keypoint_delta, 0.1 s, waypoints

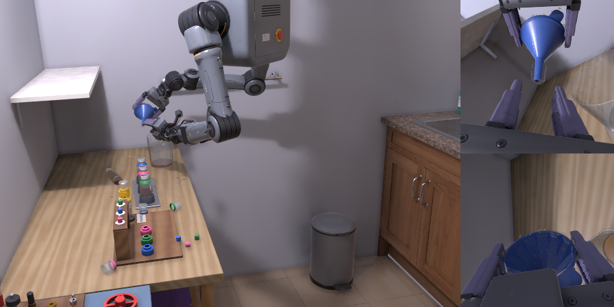R -407 474 2068, -73 68 8, 66 68 32, 88. L -357 505 1941, -68 2 74, 43 82 37, 41. Base. Camera 717, -1 31 95, 100 3 0

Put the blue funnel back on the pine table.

R500500500503503500497496500 L500500499499500501499500501 B500500500
